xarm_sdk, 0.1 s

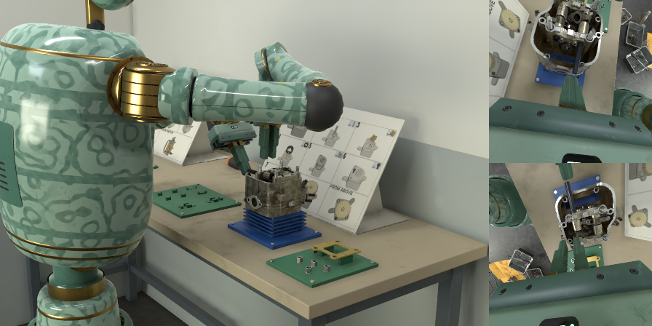R 415 -156 208, -2 5 -100, 100 -4 -2, 12. L 436 -41 140, 0 -63 -78, -100 -1 0, 0. Base. Camera -551 -1404 606, 57 78 -26, 81 -58 1
right.set_servo_cartesian([415.3, -156.4, 208.3, -178.8, -3.1, 87.8])
right.set_gripper_position(93)
left.set_servo_cartesian([436.1, -41.4, 139.6, 179.8, -38.9, -89.5])
left.set_gripper_position(0)
base.move(0.0, 0.0, 0.0)

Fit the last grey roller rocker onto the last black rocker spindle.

right.set_servo_cartesian([420.7, -162.6, 203.5, -174.9, -11.3, 82.8])
left.set_servo_cartesian([436.0, -41.9, 139.6, 179.8, -38.9, -89.5])
base.move(0.0, -0.1, 0.0)
